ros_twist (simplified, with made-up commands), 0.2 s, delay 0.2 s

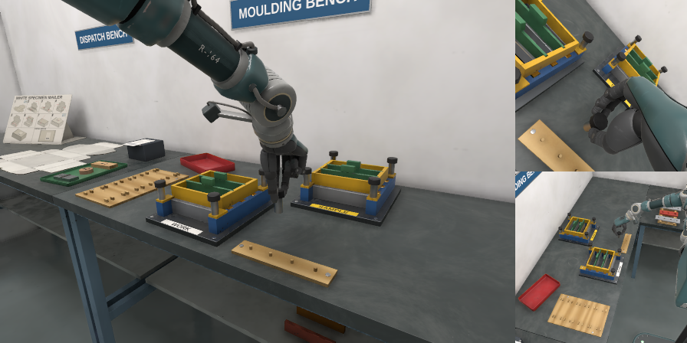R 452 -529 121, 1 0 -100, 97 25 1, 20, tips 15 28 124, 24 61 126, 7 64 125, -10 41 58, -21 41 52. Base. Camera -40 -820 347, 79 54 -30, 56 -83 -3

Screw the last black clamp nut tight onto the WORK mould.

twist: {linear: {x: 0.112, y: 0.218, z: 0.060}, angular: {x: -0.01, y: 0.01, z: 0.53}}
gripper: {position: 0.005}
thumb: {thumb_x: 0.000, thumb_y: 0.000, thumb_z: 0.000}
index: {index_x: 0.000, index_y: 0.000, index_z: 0.000}
middle: {middle_x: 0.000, middle_y: 0.000, middle_z: 0.000}
ring: {ring_x: 0.000, ring_y: 0.000, ring_z: 0.000}
little: {little_x: 0.000, little_y: 0.000, little_z: 0.000}
cmd_vel: {linear: {x: 0.000, y: 0.000}, angular: {z: 0.00}}
